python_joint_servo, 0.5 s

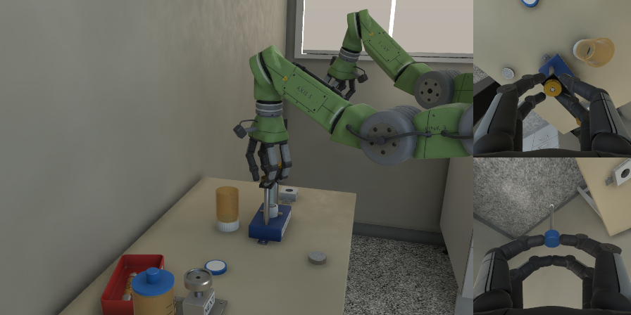R joints 25 -8 78 55 131 133 41, 536 -414 250, 31 -15 -94, 43 90 0, 17, tips 18 -16 131, 18 17 131, -18 5 130, -18 -6 130. L joints -15 1 62 52 63 -150 -131, 529 69 157, 1 -2 -100, 88 -47 2, 20, tips 19 18 146, 18 -18 147, -18 -18 146, -18 18 146. Torso joints 825. Base. Camera 119 940 519, 47 -83 -31, -87 -49 0
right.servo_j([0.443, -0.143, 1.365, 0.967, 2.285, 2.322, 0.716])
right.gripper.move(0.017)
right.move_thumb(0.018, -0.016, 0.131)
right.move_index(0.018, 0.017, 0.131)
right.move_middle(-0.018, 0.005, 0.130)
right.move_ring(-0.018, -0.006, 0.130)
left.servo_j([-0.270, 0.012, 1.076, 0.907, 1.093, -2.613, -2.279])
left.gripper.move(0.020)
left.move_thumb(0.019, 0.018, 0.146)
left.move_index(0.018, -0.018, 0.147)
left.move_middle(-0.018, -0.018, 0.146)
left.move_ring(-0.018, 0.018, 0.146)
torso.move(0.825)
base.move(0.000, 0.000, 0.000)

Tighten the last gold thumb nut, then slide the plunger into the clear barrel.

right.servo_j([0.434, -0.158, 1.362, 0.981, 2.289, 2.316, 0.721])
right.gripper.move(0.003)
right.move_thumb(0.018, -0.003, 0.124)
right.move_index(0.013, -0.006, 0.115)
right.move_middle(-0.018, -0.015, 0.115)
right.move_ring(-0.018, 0.014, 0.115)
left.servo_j([-0.220, -0.075, 1.231, 0.900, 1.133, -2.676, -2.191])
left.gripper.move(0.040)
left.move_thumb(0.019, 0.028, 0.146)
left.move_index(0.018, -0.027, 0.147)
left.move_middle(-0.018, -0.027, 0.146)
left.move_ring(-0.018, 0.027, 0.146)
torso.move(0.830)
